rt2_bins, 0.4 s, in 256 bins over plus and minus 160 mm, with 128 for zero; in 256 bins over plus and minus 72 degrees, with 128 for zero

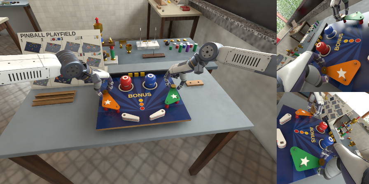R 609 -243 892, -2 1 -100, 59 81 0, 33, tips 15 23 124, 24 71 125, 7 71 125, -10 40 66, -21 39 60. L 609 89 894, 0 0 -100, -74 67 0, 33, tips 15 -23 124, 23 -71 126, 7 -71 125, -10 -40 66, -22 -39 59. Base. Head -7 44. Camera 131 -11 1331, 72 -9 -69, -12 -99 0

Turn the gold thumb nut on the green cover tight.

0 128 128 128 129 127 191 166 128 128 128 128 128 128 128 128 128 128 128 128 128 128 128 128 128 128 127 128 188 166 128 128 128 128 128 128 128 128 128 128 128 128 128 128 128 128 128 128 128 128
